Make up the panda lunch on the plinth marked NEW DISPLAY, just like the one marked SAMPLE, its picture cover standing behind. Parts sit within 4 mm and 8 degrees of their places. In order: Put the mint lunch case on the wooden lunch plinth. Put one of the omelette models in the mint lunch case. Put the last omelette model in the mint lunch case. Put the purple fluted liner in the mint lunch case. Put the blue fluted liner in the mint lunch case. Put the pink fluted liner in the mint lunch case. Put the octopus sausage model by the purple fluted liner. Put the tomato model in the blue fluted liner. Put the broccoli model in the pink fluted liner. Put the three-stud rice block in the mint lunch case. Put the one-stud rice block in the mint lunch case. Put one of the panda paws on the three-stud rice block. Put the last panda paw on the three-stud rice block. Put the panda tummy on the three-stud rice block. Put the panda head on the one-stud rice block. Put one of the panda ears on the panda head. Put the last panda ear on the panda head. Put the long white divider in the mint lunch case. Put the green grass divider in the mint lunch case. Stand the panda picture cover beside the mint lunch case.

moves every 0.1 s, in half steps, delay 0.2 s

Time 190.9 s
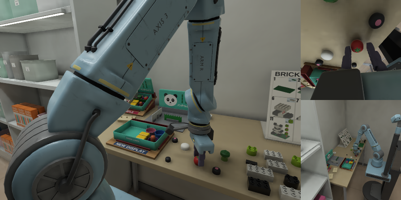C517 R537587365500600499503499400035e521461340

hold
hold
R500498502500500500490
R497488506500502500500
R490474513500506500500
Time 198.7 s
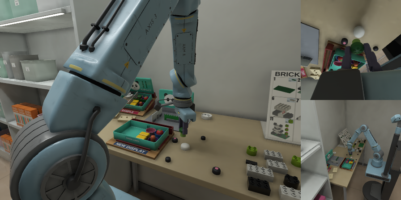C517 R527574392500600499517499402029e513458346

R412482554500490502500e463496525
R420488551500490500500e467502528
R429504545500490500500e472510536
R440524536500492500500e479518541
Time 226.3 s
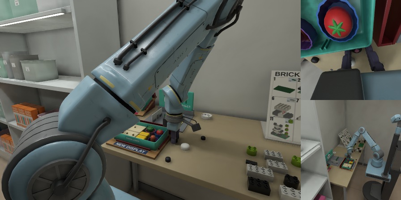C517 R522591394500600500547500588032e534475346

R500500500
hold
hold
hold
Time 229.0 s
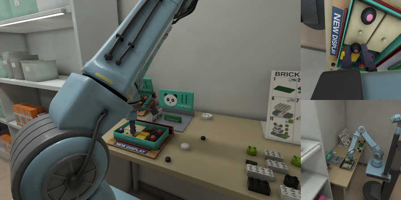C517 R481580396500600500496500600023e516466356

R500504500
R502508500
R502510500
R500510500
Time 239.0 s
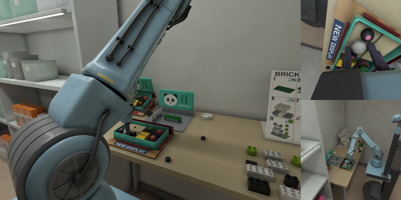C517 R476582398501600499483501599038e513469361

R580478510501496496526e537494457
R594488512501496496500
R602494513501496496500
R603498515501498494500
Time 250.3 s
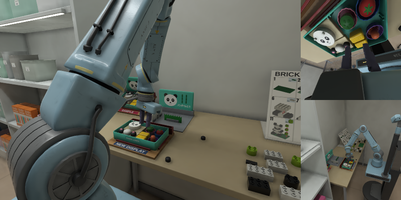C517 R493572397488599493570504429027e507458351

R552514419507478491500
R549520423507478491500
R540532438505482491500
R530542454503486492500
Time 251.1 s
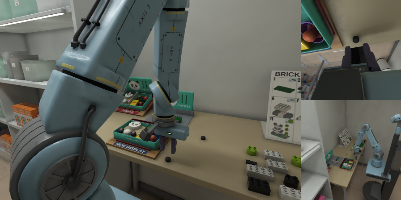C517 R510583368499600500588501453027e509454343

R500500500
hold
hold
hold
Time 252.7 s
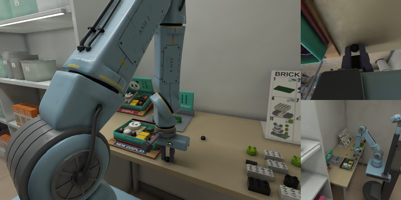C517 R511591368499600499588500453018e509460353

R500500502500500500492
hold
hold
hold
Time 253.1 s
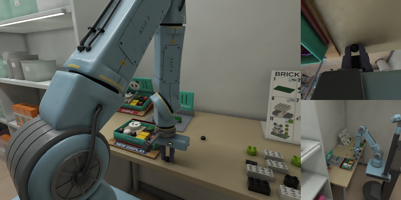C517 R511591368499600499588500453018e509460353

R500480498
R500458500e510472440
R497434506e506460419
R488422520e494458420
R468438547e484474466
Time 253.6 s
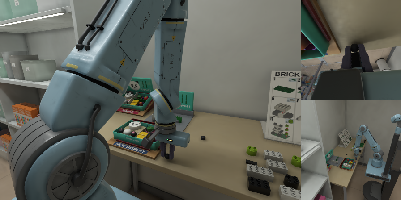C517 R511586368500600499588500453018e509457347

R451466575e480496515
R442488594e480512547
R440496594e481520559
R439498592e482522561
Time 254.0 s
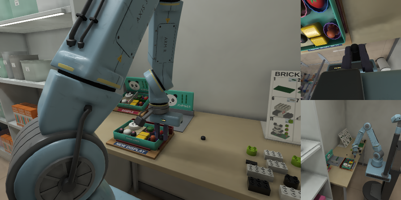C517 R505573378500600499588500453018e506451339

R440498596e480526563
R442500594e480528561
R443500590e478530561
R445502588e477532559
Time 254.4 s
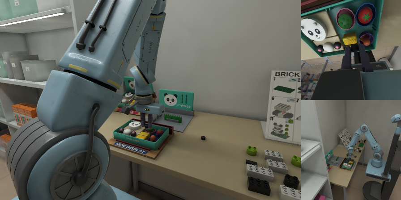C517 R492573399500600499588499453018e502456352

R451506577e479534553
R465512555e485530542
R478516533
R492512515
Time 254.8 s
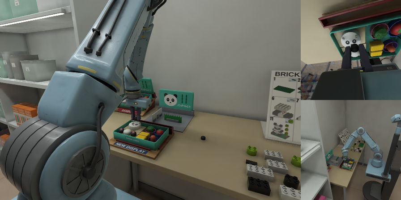C517 R481573417500600499588499453018e497463365

hold
R500500500500502500500
hold
hold
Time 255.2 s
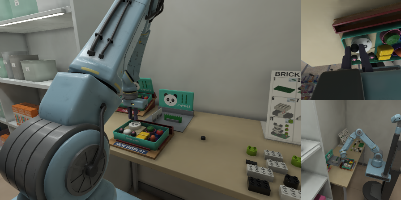C517 R478576422500600499588500453018e496466369

R500506498
R500512498
R500514498
R500514500
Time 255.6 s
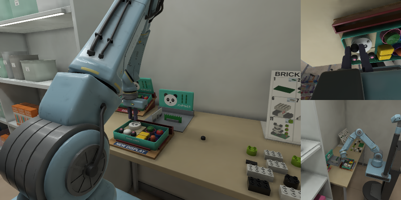C517 R478576422500600499588500453018e496466369

R500510500
hold
hold
hold
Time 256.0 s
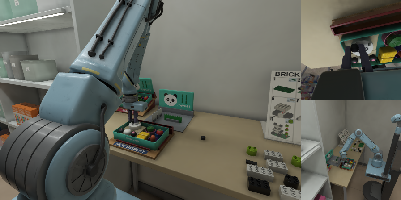C517 R478579422500600499588500453018e496468370

R500500500500500500510
R500500500500500500505
hold
hold
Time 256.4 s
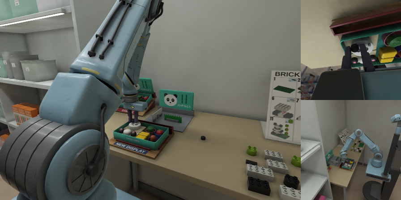C517 R478579422500600499588500453025e496467370

hold
R500496500
R498492502
R498478502
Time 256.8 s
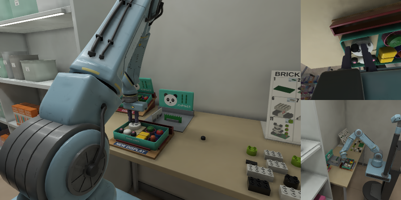C517 R478579421500600499588500453023e496468370

R506466499
R535470489
R566486481500500500504
R588500477
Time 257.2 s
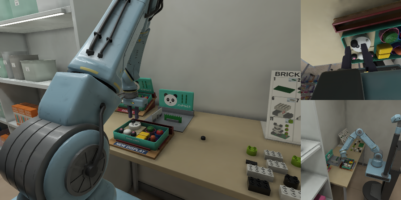C517 R479573421500600499588500453023e496465368

R595508474
R601514473
R601516473e559512472
R601516473e559516470
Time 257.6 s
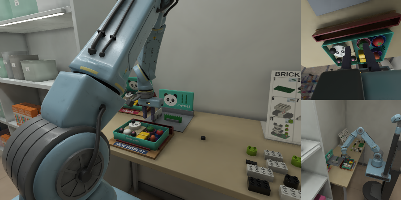C517 R498574416500600499588500453027e504464362

R600516475e555516471
R600516475
R601516473
R597516473
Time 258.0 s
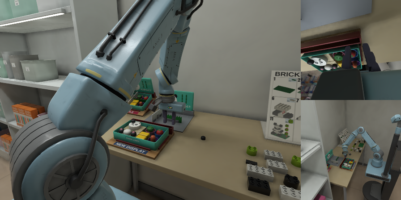C517 R519577410500600499588500453027e517467355

R595516474
R590518476
R578520480
R553520487
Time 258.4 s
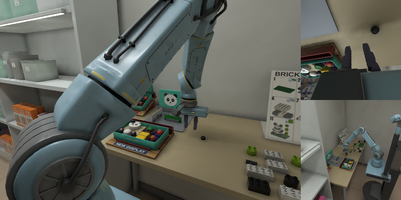C517 R541581404500600499588500453027e527471350

R533520492
R514512496
hold
hold
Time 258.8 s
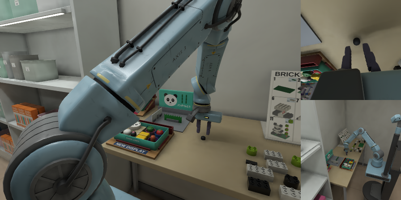C517 R551585402500600499588500453027e534476347

hold
R500500500502498500500
hold
R500508500500500500500
R500520500
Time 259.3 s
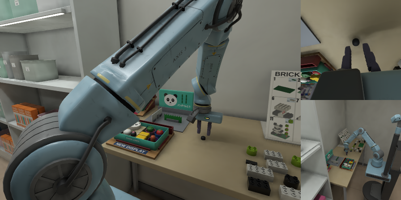C517 R551585402500600500588500453027e534476347

R502528500
R504524498e512516502
R502516498
hold
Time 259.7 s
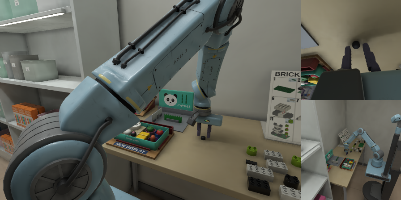C517 R551589402500600500588500453027e535478348

hold
R500500500500500500485
hold
hold
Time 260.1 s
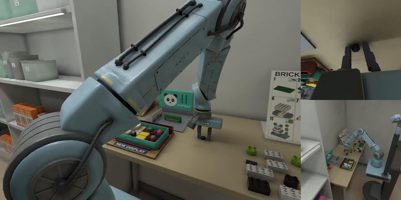C517 R551591401500600500588500453027e536480348

hold
hold
hold
R500500500500500500492
hold
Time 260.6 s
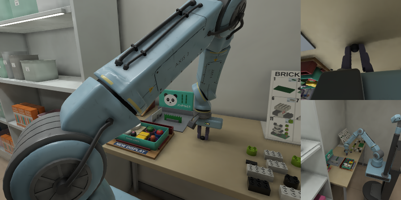C517 R551591401500600500588500453018e536480348

hold
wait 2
R498482500
R492462503
R461454509
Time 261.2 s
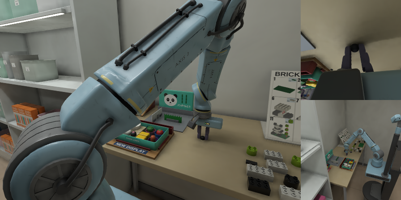C517 R552591401500600500588500453018e536480348

R426460518
R402466525
R396472525
R394478526e448472523
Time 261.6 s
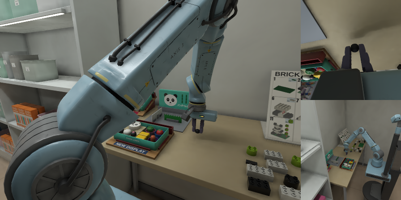C517 R543582403500600500588500453018e530473348

R394478526e450476523
R396478525e448478523
R394478526e445480523
R394480526e445484523
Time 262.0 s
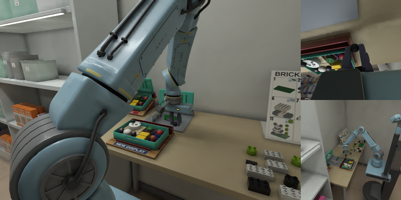C517 R521577409500600500588500453018e518466353

R398482523e446486523
R404488522e453492526
R414498521
R442514516
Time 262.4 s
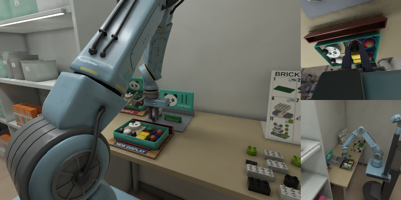C517 R498572414500600500588500453018e506463359

R471526508
R492520501
hold
hold
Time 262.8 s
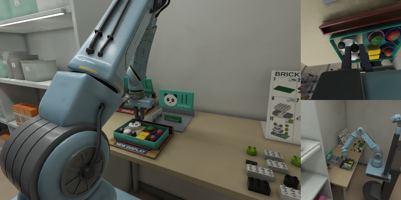C517 R485575418500600500588500453018e500464365

hold
R500506502
R500512502
R500516502
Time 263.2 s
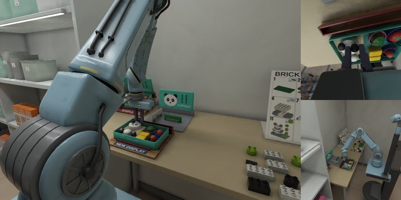C517 R485576417500600500588500453018e500464365

R500514500
R500508500
hold
hold
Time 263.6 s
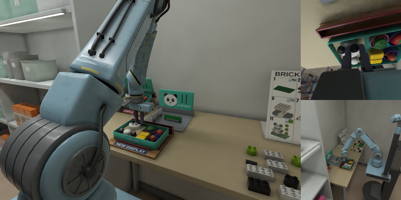C517 R485579418500600500588500453018e500466367

R500502500500500500510
R500502500500500500505
R500500500
hold
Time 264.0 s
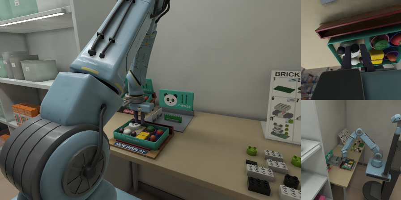C517 R485579418500600500588500453026e500466367

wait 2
R500498500
R498496500
R501490506
R505480511
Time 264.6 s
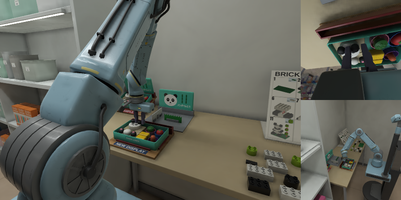C517 R485579418500600500588500453023e500466367

R518478528
R531484550
R544492573500500500489
R549496582
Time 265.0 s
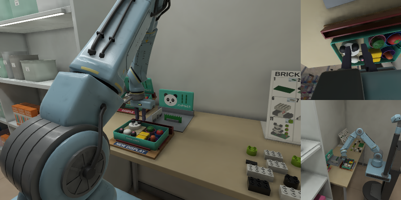C517 R487575421500600500588500453023e500466366

R551498586e523554535
R551500586e521558538
R551500580e515558538
R546502573
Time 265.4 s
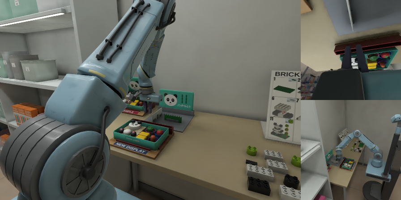C517 R497574438500600500588500453012e505475373

R533510556
R521514538
R513514521
hold
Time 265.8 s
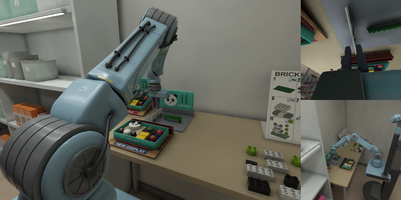C517 R506575453500600499588500453012e507487381

hold
hold
hold
R500516500
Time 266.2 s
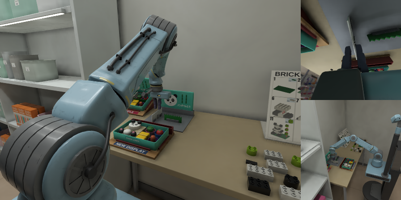C517 R508576456500600500588500453012e507490383

R502530498
R504532498
R504520498
R502512498
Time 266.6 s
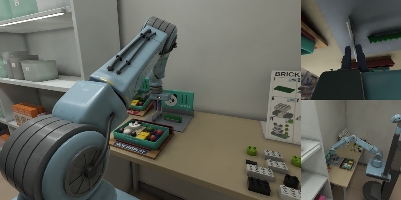C517 R508580456500600500588500453012e507491383

hold
hold
R500498500500500500488
R500500500
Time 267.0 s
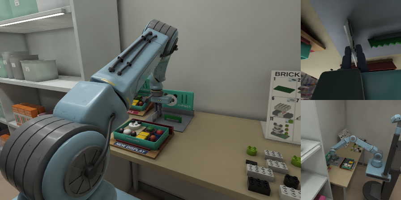C517 R509583455500600500588500453012e508493384

hold
hold
hold
hold
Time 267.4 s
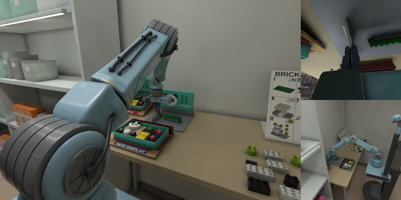C517 R509582455500600500588500453003e508493384

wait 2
R498482500
R498462500
R498444500
R498442496
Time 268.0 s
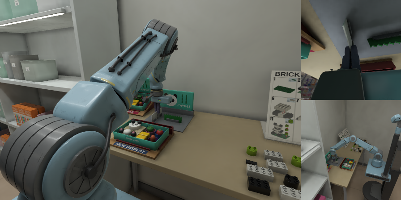C517 R509581455500600500588499453002e508492384

R493446477
R484454454502500500500e503440457
R474470427504500498500e503430445
R468490411
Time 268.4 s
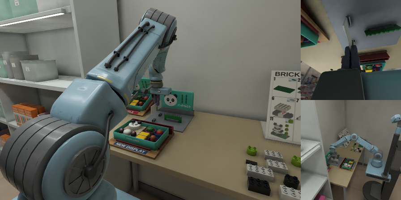C517 R508570453500600500588500453002e506484380

R463500402502500500500
R463502398502500500500
R462504396502500498500
R461504398502500498500
